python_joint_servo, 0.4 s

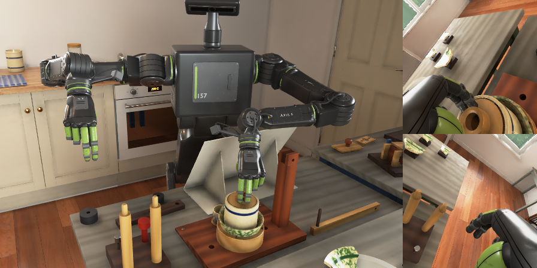R joints 126 93 -110 118 -96 70 -160, 412 -403 1098, -1 -1 -100, 99 13 -1, 72, tips 15 3 125, 24 90 126, 6 90 125, -10 40 66, -21 39 60. L joints 77 27 -94 118 38 -81 84, 436 14 936, 0 0 -100, -98 21 0, 36, tips 15 -17 124, 24 -68 126, 6 -69 125, -10 -43 55, -22 -42 51. Torso joints 466. Base. Camera 1284 -286 1483, -91 18 -37, 19 98 3
right.servo_j([2.195, 1.615, -1.923, 2.062, -1.681, 1.224, -2.792])
right.gripper.move(0.072)
right.move_thumb(0.015, 0.003, 0.125)
right.move_index(0.024, 0.090, 0.126)
right.move_middle(0.006, 0.090, 0.125)
right.move_ring(-0.010, 0.040, 0.066)
right.move_little(-0.021, 0.039, 0.060)
left.servo_j([1.341, 0.471, -1.648, 2.052, 0.661, -1.408, 1.467])
left.gripper.move(0.036)
left.move_thumb(0.015, -0.017, 0.124)
left.move_index(0.024, -0.068, 0.126)
left.move_middle(0.006, -0.069, 0.125)
left.move_ring(-0.010, -0.043, 0.055)
left.move_little(-0.022, -0.042, 0.051)
torso.move(0.466)
base.move(0.000, 0.000, 0.000)

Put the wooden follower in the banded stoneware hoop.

right.move_thumb(0.016, 0.003, 0.125)
right.move_index(0.024, 0.091, 0.126)
right.move_ring(-0.010, 0.040, 0.065)
right.move_little(-0.021, 0.040, 0.059)
left.servo_j([1.323, 0.471, -1.657, 2.043, 0.638, -1.397, 1.469])
left.gripper.move(0.021)
left.move_thumb(0.017, -0.038, 0.120)
left.move_index(0.022, -0.057, 0.123)
left.move_middle(0.006, -0.059, 0.122)
left.move_ring(-0.010, -0.044, 0.055)
